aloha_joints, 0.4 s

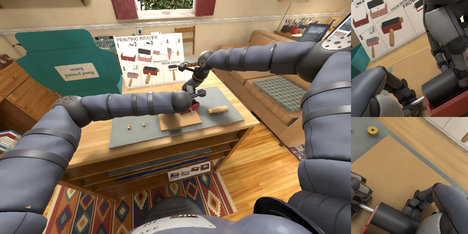R joints 111 32 -123 82 117 -55 27, 573 -138 57, -44 11 -89, 87 29 -39, 33, tips 15 22 125, 24 70 125, 7 71 125, -10 43 58, -22 41 52. L joints 84 6 -91 98 38 -101 108, 538 -54 46, 19 -3 -98, -93 -32 -17, 0, tips 15 -42 123, 23 -53 124, 6 -52 125, -10 -43 58, -22 -41 52. Torso joints 617. Head -8 49. Camera 117 -11 468, 66 -9 -75, -14 -99 0
[1.465, 0.112, -1.594, 1.715, 0.669, -1.755, 1.891, 0.00, 0.015, -0.042, 0.123, 0.023, -0.053, 0.124, 0.006, -0.052, 0.125, -0.010, -0.043, 0.058, -0.022, -0.041, 0.052, 1.935, 0.561, -2.144, 1.432, 2.043, -0.962, 0.479, 0.35, 0.015, 0.022, 0.125, 0.024, 0.070, 0.125, 0.007, 0.071, 0.125, -0.010, 0.043, 0.058, -0.022, 0.041, 0.052, 0.617, -0.144, 0.850]

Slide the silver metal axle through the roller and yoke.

[1.455, 0.099, -1.591, 1.700, 0.647, -1.737, 1.908, 0.01, 0.015, -0.039, 0.124, 0.023, -0.056, 0.125, 0.006, -0.055, 0.125, -0.010, -0.042, 0.058, -0.022, -0.042, 0.052, 1.936, 0.562, -2.144, 1.433, 2.044, -0.962, 0.479, 0.19, 0.016, 0.031, 0.123, 0.023, 0.066, 0.125, 0.006, 0.067, 0.124, -0.010, 0.042, 0.058, -0.022, 0.042, 0.052, 0.617, -0.145, 0.850]
